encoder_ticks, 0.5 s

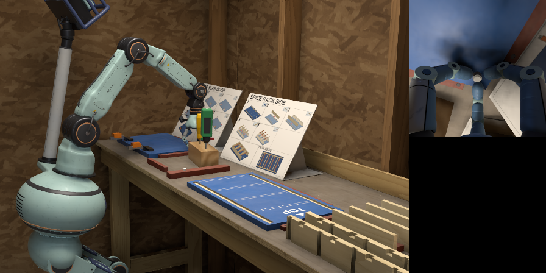R joints -5 20 96 -1 53 15, 485 46 19, 0 0 -100, 99 -16 0, 20, tips 0 -17 132, 16 10 132, -16 9 133. Torso joints 162. Base. Camera -621 -2127 548, 46 87 -19, 88 -47 0
1987,2275,3141,2032,2647,2223,20,0,-17,132,16,10,132,-16,9,133,162,0,0,2048

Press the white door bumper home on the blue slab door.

1987,2274,3141,2032,2647,2223,0,0,-12,130,8,5,129,-8,5,129,162,0,0,2048
